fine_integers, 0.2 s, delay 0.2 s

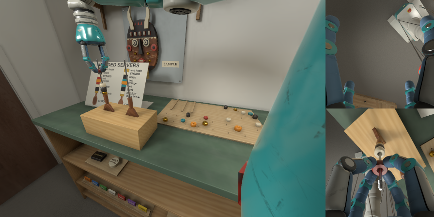R 591 -230 1060, 0 -1 -100, -88 -48 0, 17, tips 0 -15 123, 16 0 124, 0 15 124, -14 0 124. L 455 161 1274, 0 0 -100, 0 -100 0, 126, tips 0 73 123, 73 0 123, 0 -73 123, -73 0 123. Base. Head -49 26. Camera 137 -69 1101, 59 -68 -44, -75 -66 0
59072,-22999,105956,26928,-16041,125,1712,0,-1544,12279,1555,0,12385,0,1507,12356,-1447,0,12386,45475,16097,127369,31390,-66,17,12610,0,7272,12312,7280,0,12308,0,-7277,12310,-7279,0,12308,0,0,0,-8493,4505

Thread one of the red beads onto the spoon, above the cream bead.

59130,-22995,102845,26943,-16048,133,230,0,-1036,12106,379,0,11886,0,597,11948,-315,0,11894,45450,16092,127378,31392,-66,31,12610,0,7273,12311,7280,0,12308,0,-7278,12309,-7280,0,12308,-13,-4,-1,-8491,4505
